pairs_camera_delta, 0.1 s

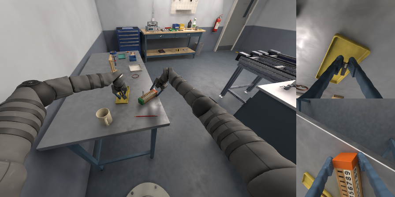R 57 -58 874, -31 44 84, 63 76 -16, 58. L -219 -14 808, -14 43 89, -93 26 -27, 12. Camera 583, 0 -73 -68

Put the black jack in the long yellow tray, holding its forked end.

R: position x=+0 y=+2 z=+2 rotation rx=+0.2 ry=+0.0 rz=+0.2 grip=-5 | L: position x=-1 y=+12 z=+12 grip=-11
